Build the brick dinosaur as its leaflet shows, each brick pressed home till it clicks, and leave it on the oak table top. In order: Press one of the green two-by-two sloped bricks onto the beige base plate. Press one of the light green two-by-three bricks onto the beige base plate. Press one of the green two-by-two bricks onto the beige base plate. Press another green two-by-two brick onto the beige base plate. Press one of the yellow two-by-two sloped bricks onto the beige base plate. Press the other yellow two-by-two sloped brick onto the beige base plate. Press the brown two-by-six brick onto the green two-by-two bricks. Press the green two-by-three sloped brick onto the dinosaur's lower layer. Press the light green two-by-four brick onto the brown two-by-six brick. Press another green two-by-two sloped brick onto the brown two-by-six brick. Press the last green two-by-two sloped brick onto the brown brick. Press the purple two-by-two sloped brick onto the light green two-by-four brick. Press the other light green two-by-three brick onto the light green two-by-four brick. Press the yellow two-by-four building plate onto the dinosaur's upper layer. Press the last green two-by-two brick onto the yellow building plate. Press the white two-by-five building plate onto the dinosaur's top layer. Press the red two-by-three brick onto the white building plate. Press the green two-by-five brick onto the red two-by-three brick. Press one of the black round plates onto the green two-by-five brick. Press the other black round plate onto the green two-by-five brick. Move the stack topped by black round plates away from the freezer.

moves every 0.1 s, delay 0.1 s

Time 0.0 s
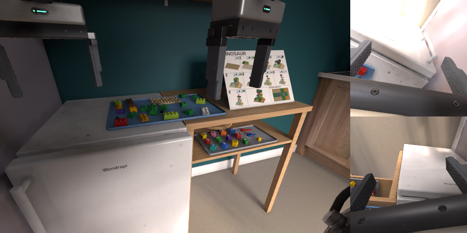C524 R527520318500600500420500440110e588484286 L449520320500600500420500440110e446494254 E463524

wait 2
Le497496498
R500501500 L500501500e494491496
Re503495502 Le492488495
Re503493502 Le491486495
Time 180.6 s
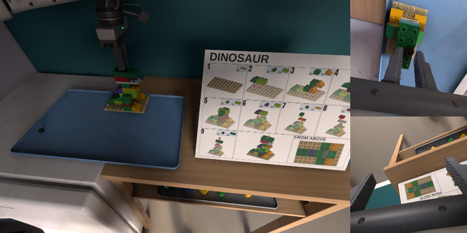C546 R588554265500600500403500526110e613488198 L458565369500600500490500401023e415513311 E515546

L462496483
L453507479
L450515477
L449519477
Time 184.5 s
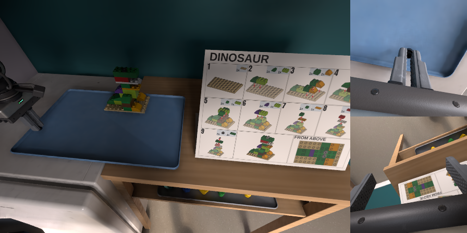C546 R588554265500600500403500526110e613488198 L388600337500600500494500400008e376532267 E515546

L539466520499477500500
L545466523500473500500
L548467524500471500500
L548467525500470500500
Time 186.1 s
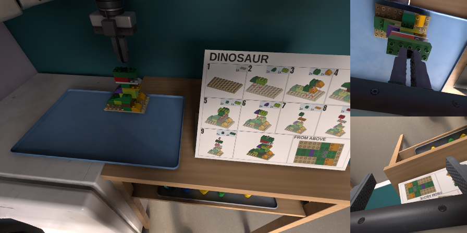C546 R588554265500600500403500526110e613488198 L459563373500600500599500489008e420514313 E515546

L500503500
hold
hold
hold
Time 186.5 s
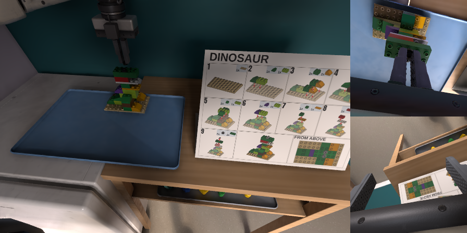C546 R588554265500600500403500526110e613488198 L459564373500600500599500490008e420515314 E515546

L500504499
L500507499
L500506499
L500504499
L500503499
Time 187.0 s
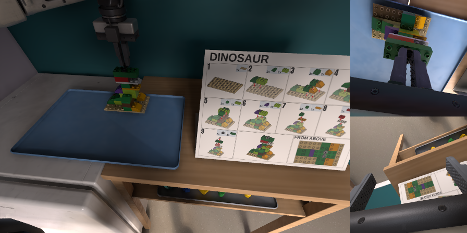C546 R588554265500600500403500526110e613488198 L459566373500600499599500489008e419516313 E515546

L499504500
L500505500
L500507500
L500509500500501499500
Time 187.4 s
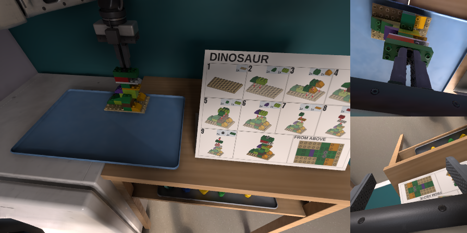C546 R588554265500600500403500526110e613488198 L459567373500600500599500489008e418516314 E515546

L500508500
L500509500500500500500
L500508500
L500505500
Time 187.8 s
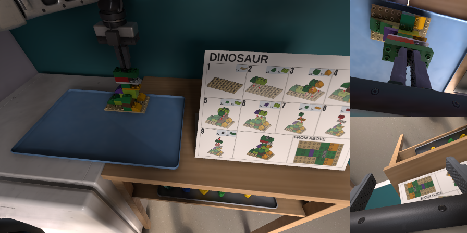C546 R588554265500600500403500526110e613488199 L459568373500600501599500489008e418517314 E515546

L500502500
hold
hold
hold
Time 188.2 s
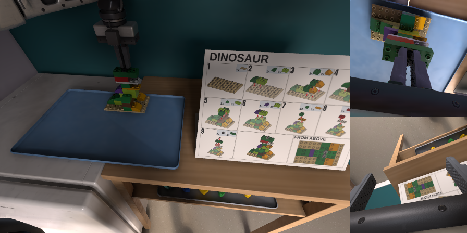C546 R588554265500600500403500526110e613488198 L459568373500600500599500489008e418516313 E515546

L500501500499500500511
L500499500
L500493500500500500500
L500486500501502500527
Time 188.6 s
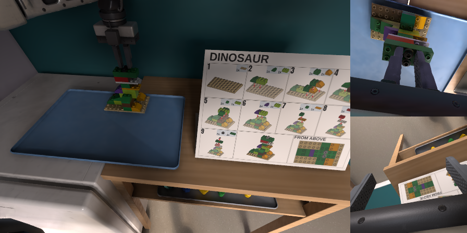C546 R588554265500600500403500526110e613488198 L459567373500600500599500489019e418516313 E515546

L499483499500514500500
L497485499500527500500e500491498
L497490499500536500500
L496494499500540500500
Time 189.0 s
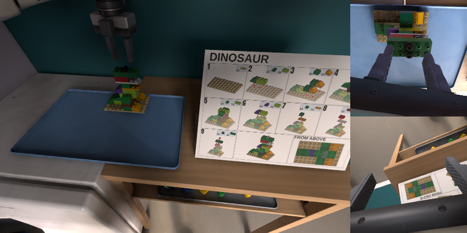C546 R588554265500600500403500526110e613488198 L458561373500600500593500463046e418514313 E515546

L496497499500542500500
L495498498500543500500
L496498498500543500500
L496498499500543500500
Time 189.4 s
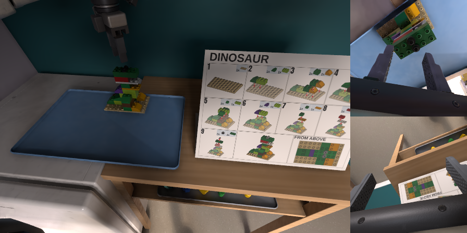C546 R588554265500600500403500526110e613488198 L456560372500600500554500416046e417514312 E515546

L496498499500543500500
L496499498500541500500
L498509498500529500500
L499518500500515500500
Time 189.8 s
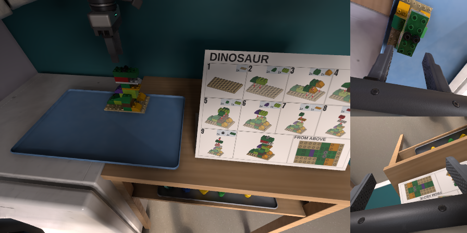C546 R588554265500600500403500526110e613488198 L455560371500600500494500400046e415515312 E515546

L499517500500506500500
L500509500
hold
hold
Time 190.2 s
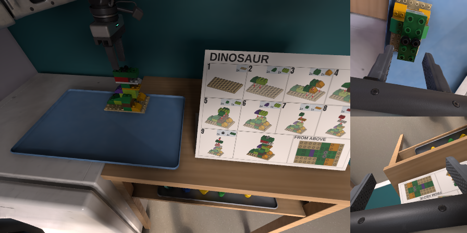C546 R588554265500600500403500526110e613488198 L454565371500600500489500401046e414517312 E515546

hold
L500511500
L500522500500499501500
L500528501
L500526500
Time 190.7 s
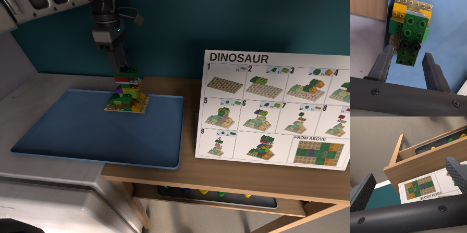C546 R588554265500600500403500526110e613488198 L454569371500600500489500401046e414519312 E515546

L500517500
L500508500
hold
L500501500
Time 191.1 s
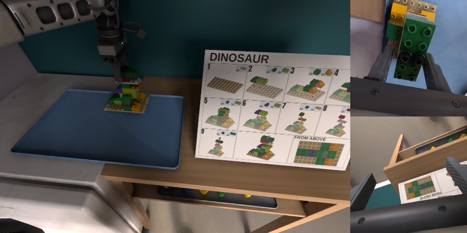C546 R588554265500600500403500526110e613488198 L455577371500600500489500401046e414522312 E515546

L500500500500500500460
L500500500500500500460
L500500500500500500462e501495500
Le501495500
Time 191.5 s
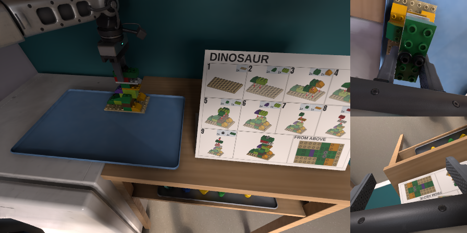C546 R588554265500600500403500526110e613488198 L455577371499600500490500401031e414522312 E515546

hold
hold
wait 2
L500490500
L503481500
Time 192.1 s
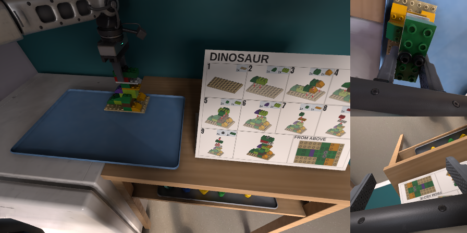C546 R588554265500600500403500526110e613488198 L455577371499600500490500401031e414521312 E515546

L516480501
L529487502
L540494504
L545498504
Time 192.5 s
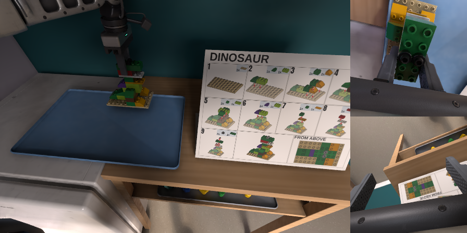C546 R588553265500600500403500526110e613488198 L461571372500600500489500401031e418518314 E515546

L547500504
L548499504
L548499504
L546500503
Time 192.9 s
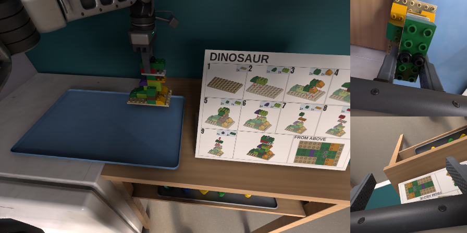C546 R588554265500600500403500526110e613488198 L480570374499600500490500401031e434518319 E515546

L540500503
L531499503
L517499502
L506500500
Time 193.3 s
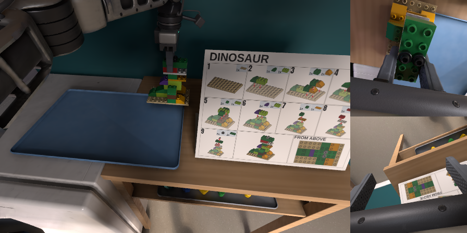C546 R588554265500600500403500526110e613488198 L498570375499600500490500401031e452519320 E515546

hold
hold
L499499500
hold
R500500499 L499499500 B500500498
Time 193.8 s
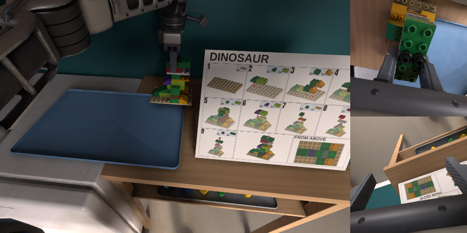C546 R588554265500600500403500526110e613488198 L499570375499600500490500401031e453519320 E515546

L498499500 B500500497
R501500498 L498499500 B500500496
R501500498500501500500 L497499500500499500500 B500500495
L496500500 B500500494
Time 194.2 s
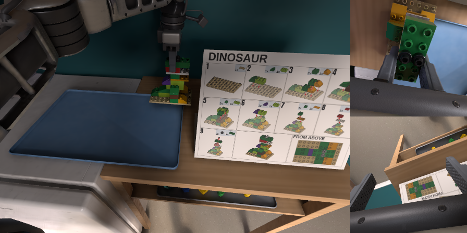C546 R588554265500600500403500526110e613488198 L498570375499600500490500401031e453519320 E515546

R501500499 L495499500500499500500 B500500493
R501500498 L494499500 B500500491
R501500498500501500500 L492499500500499500500 B500500490
R501500498 L491500500500498500500 B500500489
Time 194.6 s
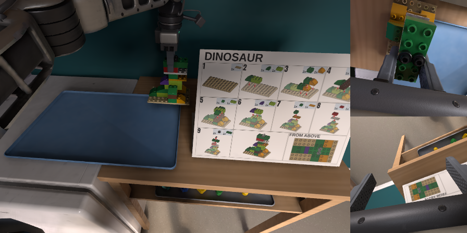C546 R589554264500600500404500527110e613489196 L496570375500600500491500400031e450519320 E515546

R501500498 L490500500500498500500 B500500488
R501500498 L488499499500498500500 B500500487
R501500498 L487499499500498500500 B500500486
R500500498500501500500 L486499499500497500500 B500500485
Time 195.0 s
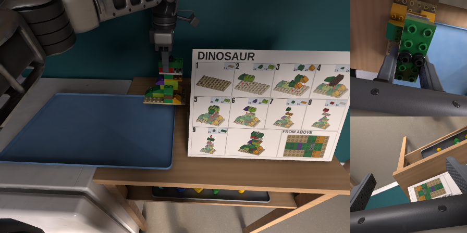C546 R589554263500600500404500527110e613490195 L491570375500600500494500400031e445519320 E515546

R500500498 L485499499500497500500 B500500484
R501500498 L484499499500497500500 B500500483
R501500498 L483499499500497500500 B500500482
L483499498500497500500 B500500481
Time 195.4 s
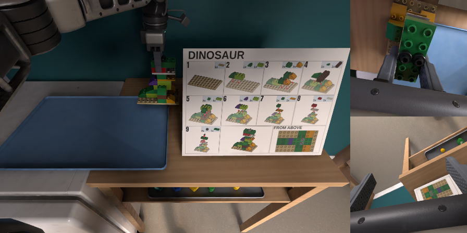C546 R589554263500600500404500528110e613490194 L485570375500600500498500400031e439519320 E515546

R501500499500501500500 L481500498500496500500 B500500480
R501500498 L480500498500496500500 B500500480
L479499497499496500500 B500500479
R500500499 L478499496499496500500 B500500478
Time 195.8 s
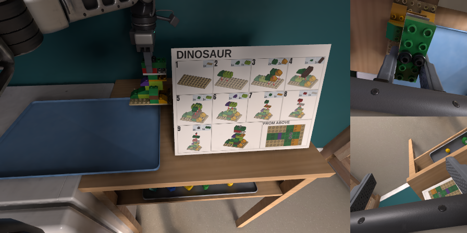C546 R590554262500600500404500529110e613491194 L478570374500600500503500400031e432519318 E515546

R500500499 L478500496500496500500 B500500477
L478500496500496500500 B500500477
R500500499 L477499495500496500500 B500500477
R501500499 L476499495500495500500e479497491 B500500477
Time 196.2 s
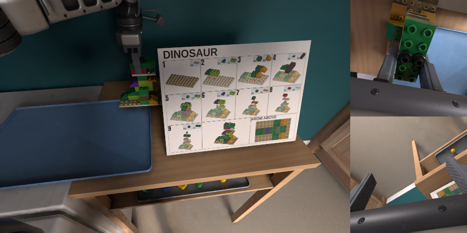C546 R590554262500600500404500529110e613491193 L467570372500600499510499401031e422519316 E515546

L475499495500495500500e480497491 B500500476
R500500499500501500500 L476499494500495500500e480500491 B500500475
R500500499 L476500493500496500500e480500490 B500500475
Re497497499 L475500492500495500500 B500500475
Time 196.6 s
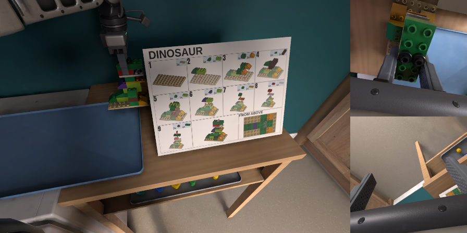C546 R590554261500600500405500530110e613491192 L456571370500600500517500402031e414519312 E515546

L474499492500495500500 B500500475
L474499492500495500500 B500500475
L475499491499495500500 B500500474
L475499490499495500500 B500500474
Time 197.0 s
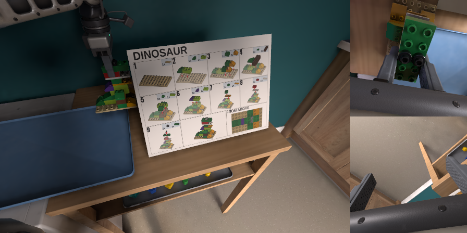C546 R590554261500600500405500530110e612490193 L447570367500600500523500403031e406519307 E515546

L475499490500495500500 B500500475
L475499490500495500500 B500500475
L475499489500495500500 B500500475
L475500489500495500500 B500500475
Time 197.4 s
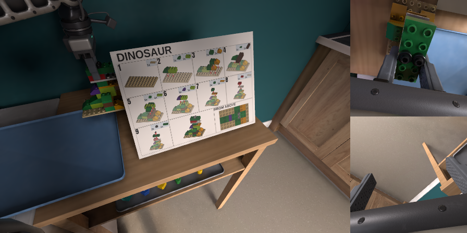C546 R590554261500600500405500530110e612490193 L436570362500600499531499405031e398520301 E515546

L476500488500495500500 B500500476
L476499488500495500500 B500500476
L477499488500495500500 B500500476
R500500501 L478499488500495500500 B500500477
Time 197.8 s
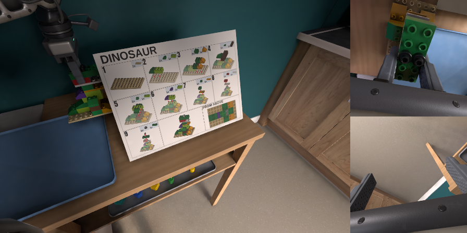C546 R590554261500600500405500530110e612490193 L426570357500600500538500407031e391522294 E515546

L478499487500496500500 B500500478
L478500487500496500500 B500500478
L479500487500495500500 B500500478
R500500501500499500500 L481499487500495500500 B500500479
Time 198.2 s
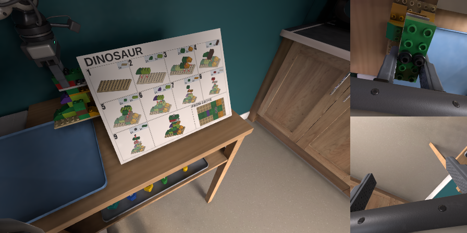C546 R590554262500600500405500530110e612490193 L415570351500600500545500411031e385524286 E515546

L481499487500496500500 B500500480
R499500501 L481500487499496500500 B500500481
R499500501 L482500487499496500500 B500500482
R499500501 L484499488500496500500 B500500483
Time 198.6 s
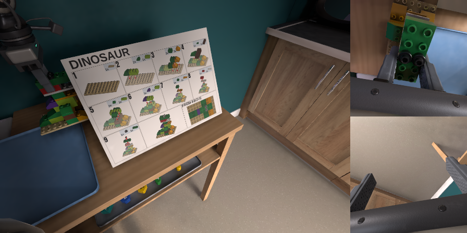C546 R590554262500600500404500529110e612490194 L408570346500600499550499413031e381526280 E515546

R500500501 L485499488500496501500 B500500483
R500500501500499500500 L485499489500497501500 B500500484
R500500501 L486499489500497500500 B500500485
R499500502 L487500489500497499500 B500500487
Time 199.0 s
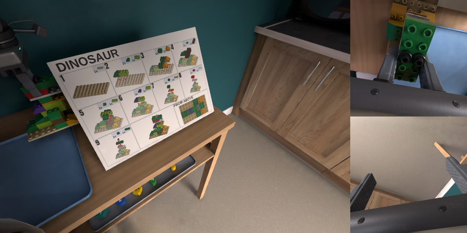C546 R589554263500600500404500529110e613490195 L401570341500600499555500416031e378528274 E515546

L488500489500497500500 B500500488
R499500502 L489500490500497500500 B500500488
R499500501500499500500 L490499491500497500500 B500500489
R499500501 L491499492500498500500 B500500491
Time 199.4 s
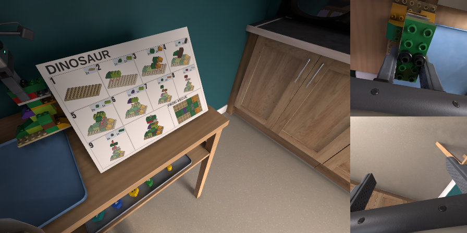C546 R589554263500600500404500528110e613489196 L396570337500600500558500419031e376530269 E515546

R499500502 L491499492500498500500 B500500492
L492499493500498500500 B500500493
R500500502 L494500494 B500500494
R500500502500499500500 L495500495500499500500 B500500496
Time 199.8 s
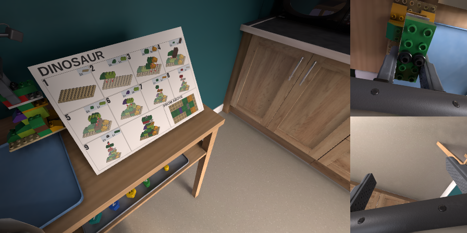C546 R589554264500600500404500527110e613489196 L392570333500600500561500421031e375531265 E515546

R499500502 L495500495 B500500497
R499500502 L496499496500499500500 B500500498
L497499497500499500500
R500500501500499500500 L498499498
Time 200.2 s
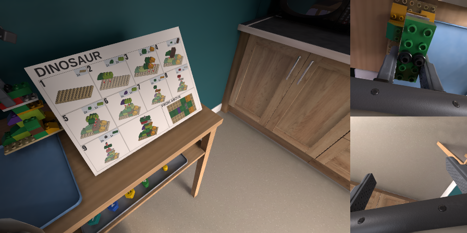C546 R588554265500600500404500526110e613488198 L390570331500600500562500422031e375532263 E515546

R499500501
R499500501 L499499499
hold
L499500499500499500500
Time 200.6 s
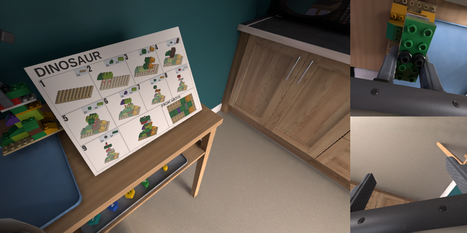C546 R588554265500600500403500526110e613488198 L389570330500600500562500422031e375532262 E515546

L500500500
hold
hold
hold
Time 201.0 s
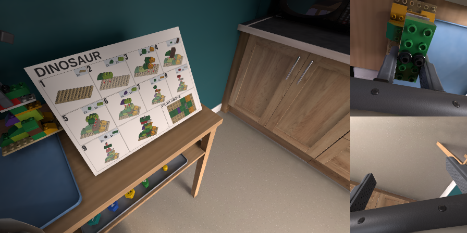C546 R588554265500600500403500526110e613488198 L389570330500600500563500422031e375532262 E515546

L507499513
L514500528
L521500541
L524500548
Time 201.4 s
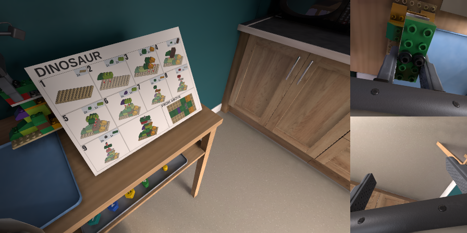C546 R588554265500600500403500526110e613488198 L394571341500600499563499422031e378529272 E515546

L525500552
L525501552
L525501551e534488546
L523503546
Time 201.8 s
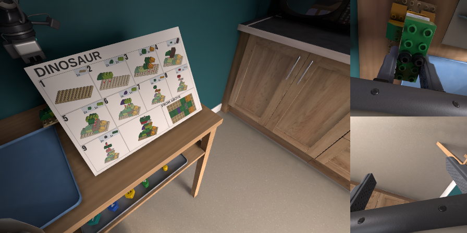C546 R588554265500600500403500526110e613488198 L405571363501600499563499422031e390524293 E515546

L516509532
L508517516
L501515506
L500508501
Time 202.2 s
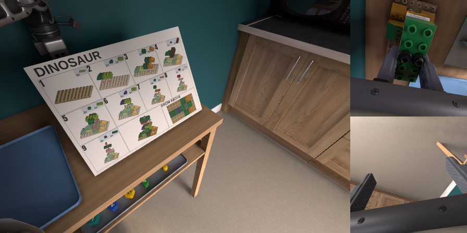C546 R588553265500600500403500526110e613488198 L409576372500600499563499422031e397524301 E515546

L500504500
L500504500
L499503500
hold
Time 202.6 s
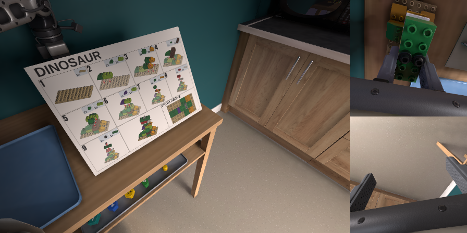C546 R588554265500600500403500526110e613488198 L409578372500600500563500422031e397525301 E515546

L499502500500500500500
hold
L499502500500500500513
L499501500
L500495500
L500472500
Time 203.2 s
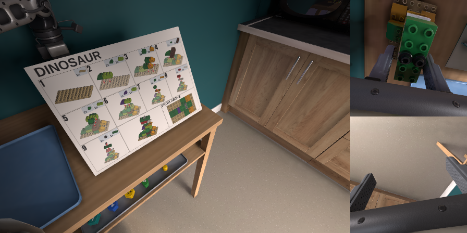C546 R588553265500600500403500526110e613488198 L409578372500600500563500422044e397525301 E515546

L502452500500502500526
L510453499499511502500
L520466498497522505500
L529479498497531507500
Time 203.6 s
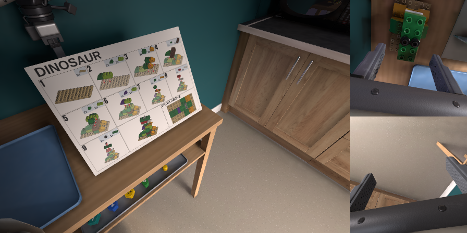C546 R588553265500600500403500526110e613488198 L411563372499600500558500418070e399520302 E515546

L534486498497536507500
L531490498498533507500
L523492499499526506500
L512496499499515503500
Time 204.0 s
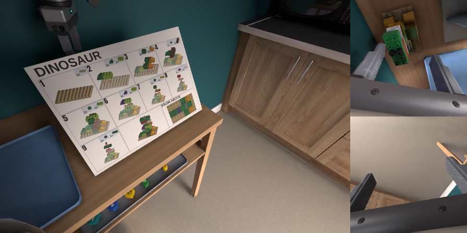C546 R588554265500600500403500526110e613488198 L425555371487599499509500400070e406515306 E515546

hold
hold
hold
hold
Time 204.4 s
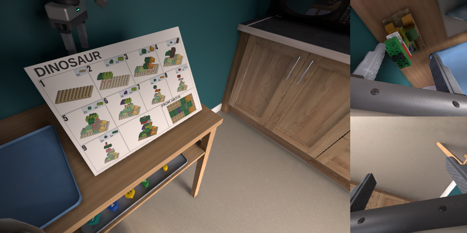C546 R588553265500600500403500526110e613488198 L427555371485599500500500400070e406515306 E515546

L500500500
hold
hold
hold
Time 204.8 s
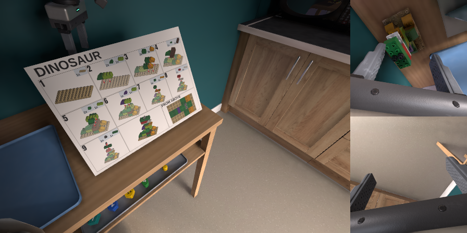C546 R588553265500600500403500526110e613488198 L427555371486599500500500400070e406515306 E515546

hold
hold
hold
hold
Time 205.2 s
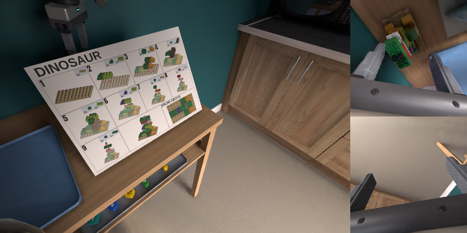C546 R588553265500600500403500526110e613488198 L427555371486599500501500400070e406515306 E515546

done
